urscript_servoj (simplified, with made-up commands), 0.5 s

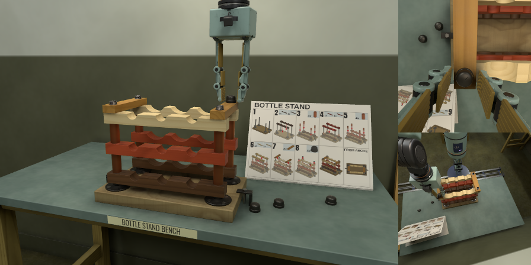R joints 19 43 92 0 46 169, 826 -270 319, 0 0 -100, 13 99 0, 46. Torso joints 238. Base. Camera -90 -447 412, 93 28 -23, 29 -96 0
servoj([0.3269, 0.7436, 1.6005, -0.0003, 0.7998, 2.9437])
rq_move(188)
set_torso([0.238])
set_base([0.000, 0.000, 0.0000])

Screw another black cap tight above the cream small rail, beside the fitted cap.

servoj([0.3274, 0.7215, 1.5889, -0.0003, 0.8334, 2.9293])
rq_move(187)
set_base([0.000, 0.000, -0.0001])
